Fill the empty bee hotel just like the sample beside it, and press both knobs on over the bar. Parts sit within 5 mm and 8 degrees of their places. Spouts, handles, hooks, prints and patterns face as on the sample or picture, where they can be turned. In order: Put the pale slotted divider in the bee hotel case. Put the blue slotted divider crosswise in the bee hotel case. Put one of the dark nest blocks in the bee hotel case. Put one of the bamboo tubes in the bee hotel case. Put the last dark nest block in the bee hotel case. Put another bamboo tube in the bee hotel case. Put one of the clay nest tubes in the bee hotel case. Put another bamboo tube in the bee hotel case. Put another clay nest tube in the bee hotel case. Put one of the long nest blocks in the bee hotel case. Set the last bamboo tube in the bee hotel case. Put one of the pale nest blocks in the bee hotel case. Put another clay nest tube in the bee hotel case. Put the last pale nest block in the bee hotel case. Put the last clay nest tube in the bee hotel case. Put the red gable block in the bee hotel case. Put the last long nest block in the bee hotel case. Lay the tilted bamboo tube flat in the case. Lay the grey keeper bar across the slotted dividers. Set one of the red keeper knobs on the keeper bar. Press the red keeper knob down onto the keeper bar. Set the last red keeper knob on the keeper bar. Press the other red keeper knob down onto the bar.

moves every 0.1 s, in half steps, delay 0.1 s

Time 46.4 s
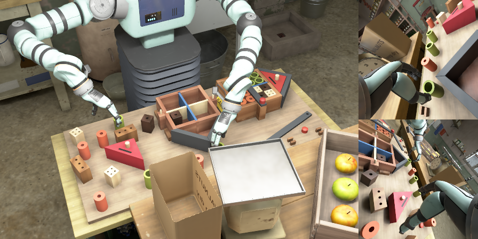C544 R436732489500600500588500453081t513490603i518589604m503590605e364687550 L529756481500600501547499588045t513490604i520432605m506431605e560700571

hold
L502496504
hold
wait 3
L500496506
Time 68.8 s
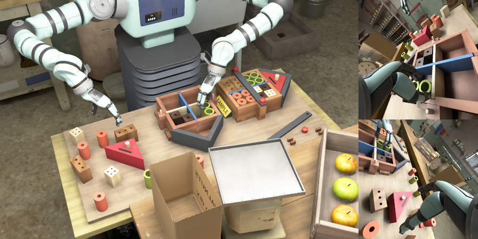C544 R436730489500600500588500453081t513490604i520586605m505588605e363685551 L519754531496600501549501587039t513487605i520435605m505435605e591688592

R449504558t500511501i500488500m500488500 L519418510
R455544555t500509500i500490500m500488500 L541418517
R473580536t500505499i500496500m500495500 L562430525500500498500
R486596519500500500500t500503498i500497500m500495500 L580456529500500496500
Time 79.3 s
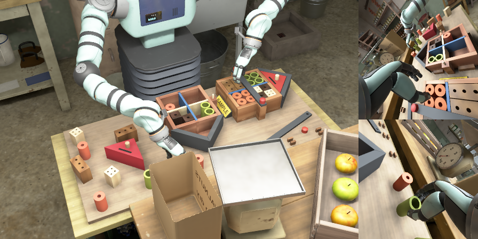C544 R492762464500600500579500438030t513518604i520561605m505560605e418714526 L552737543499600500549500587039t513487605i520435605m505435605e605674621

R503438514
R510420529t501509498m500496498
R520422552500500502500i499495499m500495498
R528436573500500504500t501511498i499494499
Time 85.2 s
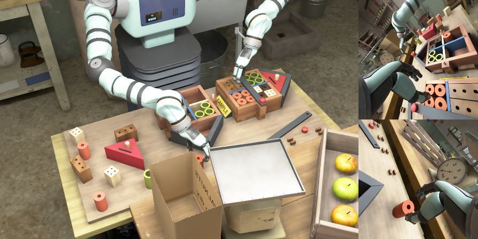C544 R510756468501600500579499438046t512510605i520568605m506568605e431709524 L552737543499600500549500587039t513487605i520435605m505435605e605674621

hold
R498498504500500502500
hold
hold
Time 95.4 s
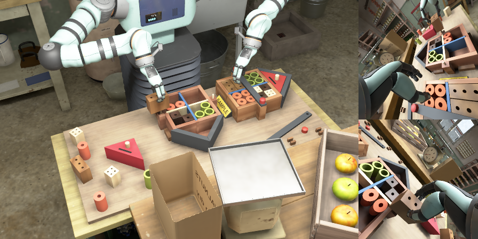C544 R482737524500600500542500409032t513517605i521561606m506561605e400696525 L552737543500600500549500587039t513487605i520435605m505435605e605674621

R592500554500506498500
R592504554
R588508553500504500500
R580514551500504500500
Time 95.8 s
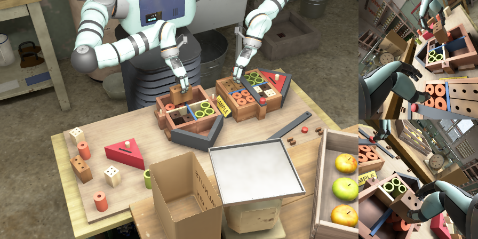C544 R502739535500600500539500408032t513517605i521561606m506561605e428695521 L552737543499600500549500587039t513487605i520435605m505435605e605674621

R555518537500504498500e573516510
R528518520
R509512509
R500504502
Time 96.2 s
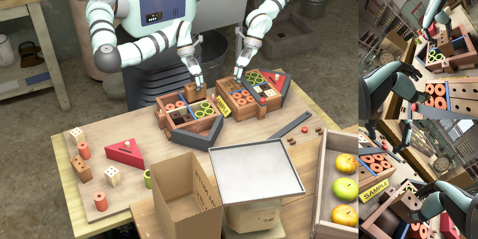C544 R511743540500600500537500407032t513517605i521561606m506561605e438697522 L552737543499600500549500587039t513487605i520435605m505435605e605674621

R496500500
hold
R498496502
hold
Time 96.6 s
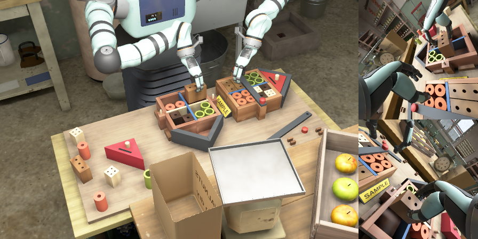C544 R511743540500600500537500407032t513517605i521561606m506561605e438698523 L552737543499600500549500587039t513487605i520435605m505435605e605674621

hold
hold
R496496502
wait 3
R496502502498502502500
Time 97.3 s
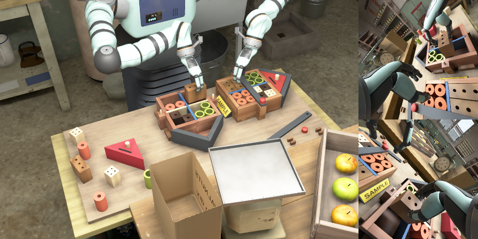C544 R511743540500600500537500407032t513517605i521561606m506561605e438698523 L552737543499600500549500587039t513487605i520435605m505435605e605674621

R496508502496502504500
R498516502498502504500
R498524502
R496532502
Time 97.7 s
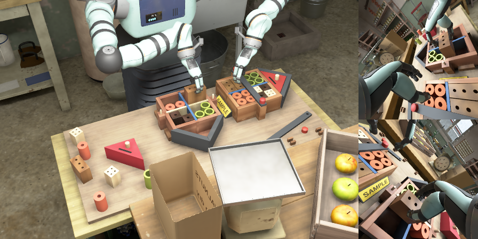C544 R511746540498600498536499407032t513517605i521561606m506561605e440699523 L552737543499600500549500587039t513487605i520435605m505435605e605674621

R496538502t501509499i499495499m499496499
R498536502t500503500i500498500m500499500
R498526502t500499500i500501500m500501500
R498514502t500499500i500502500
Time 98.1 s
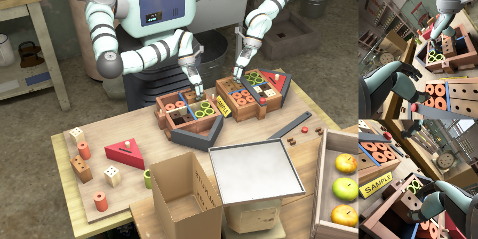C544 R511754540498600498536499407033t513516605i520561606m506561605e439705524 L552737543499600500549500587039t513487605i520435605m505435605e605674621

R498504502t500498500i500502500m500502500
Rt500497500i500504500m500503500
Rt500498500
hold
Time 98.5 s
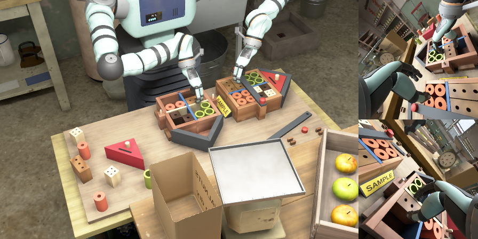C544 R511756540498600498536499407038t512513605i521564606m506564606e439707524 L552737543499600500549500587039t513487605i520435605m505435605e605674621

Ri499500500
R496496500t500499500i499502500m500502500
R494486496t500497500i500503500m500504500
R489476485
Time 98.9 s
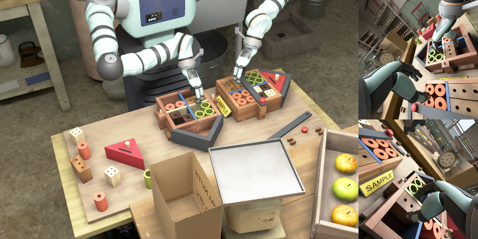C544 R510755540498600498536499407042t512512605i520567606m506567606e439706524 L552737543499600500549500587039t513487605i520435605m505435605e605674621

R475476458500498500500
R464482429500494500500
R455490412500494498500
R453492406500494498500
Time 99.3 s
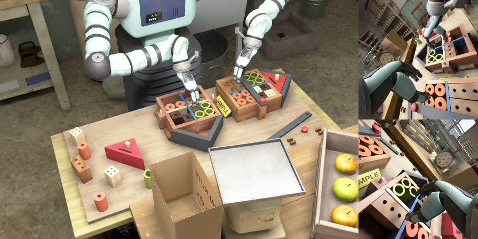C544 R504752526498600499539500408046t512510605i520568606m506569606e425704522 L552737543499600500549500587039t513487605i520435605m505435605e605674621

R453494406500494500500
R453494406500494500500
R453496406500494498500
R455496408498494498500
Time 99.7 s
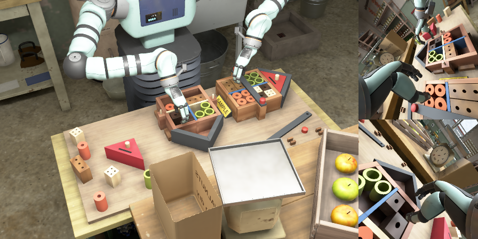C544 R495751507499600499542500409046t512510605i520568606m506569606e412703523 L552737543499600500549500587039t513487605i520435605m505435605e605674621

R453498408498494500500
R453498406500494500500
R453498408500494498500
R455498408498494498500
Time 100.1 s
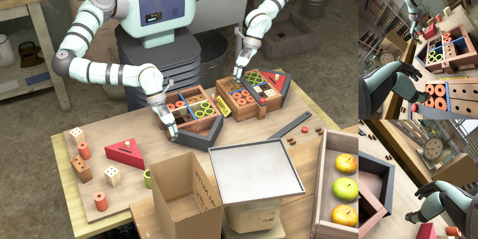C544 R484752484499600500547500412046t512510605i520568606m506569606e401701525 L552737543499600500549500587039t513487605i520435605m505435605e605674621

R455500408498494500500
R455502408500494500500
R457506410500494500500
R460508419
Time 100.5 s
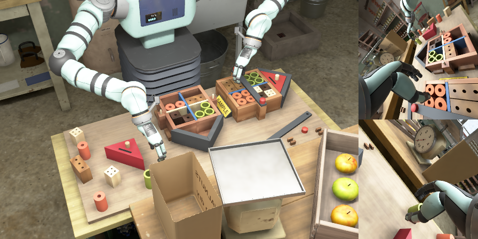C544 R475752465500600500551501414046t512510605i520568606m506569606e400701525 L552737543499600500549500587039t513487605i520435605m505435605e605674621

R471512441498496500500
R483512466
R493508487
R500504500
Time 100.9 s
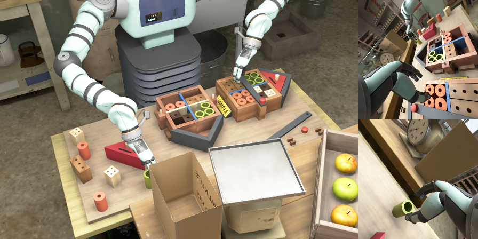C544 R470755453500600500553500415046t512510605i520568606m506569606e404703525 L552737543499600500549500587039t513487605i520435605m505435605e605674621

R502500504
hold
hold
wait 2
R502496504
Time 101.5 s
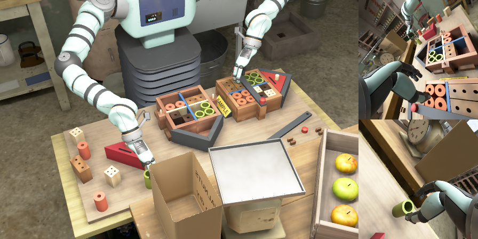C544 R470756453500600500553500415046t512510605i520568606m506569606e405703525 L552737543499600500549500587039t513487605i520435605m505435605e605674621

hold
hold
hold
R500508504
R500520504t500503500i500497500m500497500
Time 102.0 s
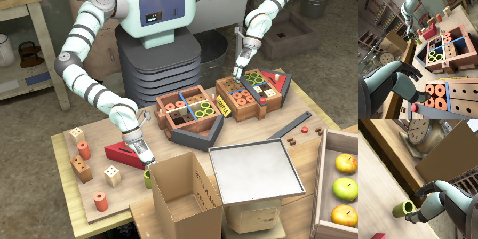C544 R470756454500600500553500415046t512510605i520568606m506569606e405704525 L552737543499600500549500587039t513487605i520435605m505435605e605674621

R500526502t500505500i500495500m500495500
R500524502t500506500m500495500
R500512502i500494500m500494500
Rt500505500i500494500m500494500
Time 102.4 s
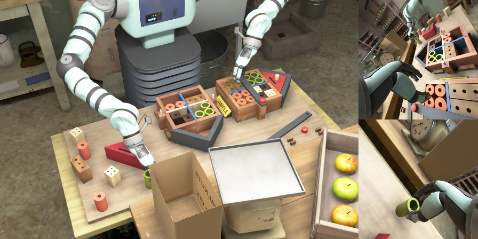C544 R470762454500600500553500415037t512515605i520564606m506564606e406707525 L552737543499600500549500587039t513487605i520435605m505435605e605674621

Rt500505500i500493500m500494500
Rt500500499i500498500m500494500
Rt501504499i499497499m499498499
Rt501509498i499496498m499498498
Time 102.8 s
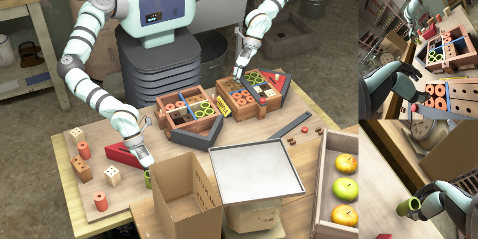C544 R470762454500600500553500415031t512515605i521560606m506559606e406707525 L552737543499600500549500587039t513487605i520435605m505435605e605674621

R500494504t501514497i499494498m500497498
R500482504m500496499
R500464504t501512498
R509440517i499493499
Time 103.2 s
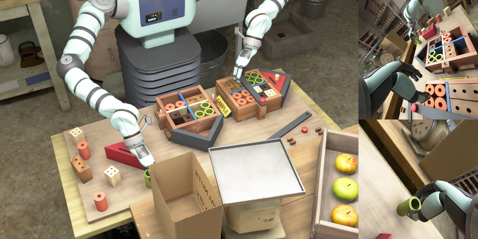C544 R470760454500600500553500415029t512517604i520560605m505559605e405705525 L552737543499600500549500587039t513487605i520435605m505435605e605674621

R517422534502500502500
R530426555e492456495
R540440571502500504500
R545456584504500506500
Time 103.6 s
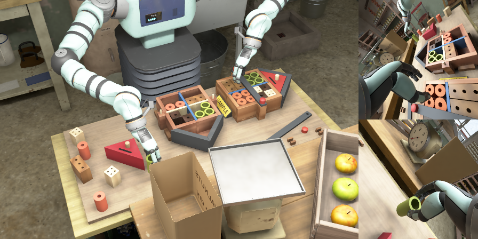C544 R474747460499600500553501415029t512517604i520560605m505559605e402698524 L552737543499600500549500587039t513487605i520435605m505435605e605674621

R549470588504500506500
R551482590504500504500
R553488591504500504500
R553492593505500506500
